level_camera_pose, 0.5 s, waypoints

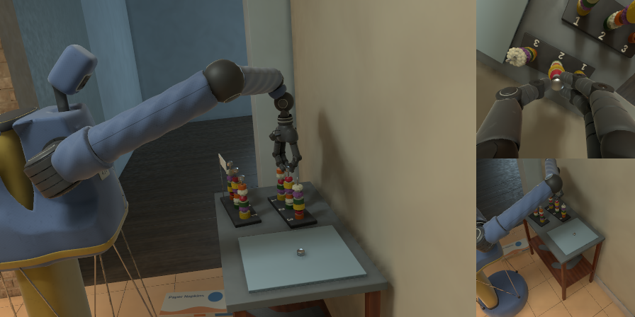R 153 535 1499, 1 100 -1, -58 1 81, 13, tips 0 -19 177, 15 16 177, -15 17 178. Base. Camera 736, -3 31 95, 100 9 0
R538634625501600499442501581013t500500500i500500500m500500500 B500500500

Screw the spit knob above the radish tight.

R538634625501600499533501594000t500511495i500493498m500493497
